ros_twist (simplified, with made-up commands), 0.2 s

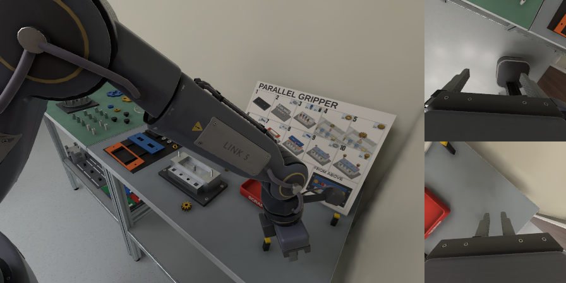R 410 -625 65, 14 -27 -95, -88 -48 0, 24. L 434 296 230, 0 0 -100, 0 -100 0, 110. Base. Camera 93 -574 494, 78 33 -53, 41 -91 4

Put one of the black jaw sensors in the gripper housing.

right_twist: {linear: {x: 0.025, y: 0.099, z: -0.001}, angular: {x: -0.86, y: -0.43, z: -0.14}}
right_gripper: {position: 0.024}
left_twist: {linear: {x: 0.000, y: 0.000, z: 0.000}, angular: {x: 0.00, y: 0.00, z: 0.00}}
left_gripper: {position: 0.110}
cmd_vel: {linear: {x: 0.000, y: 0.000}, angular: {z: 0.00}}
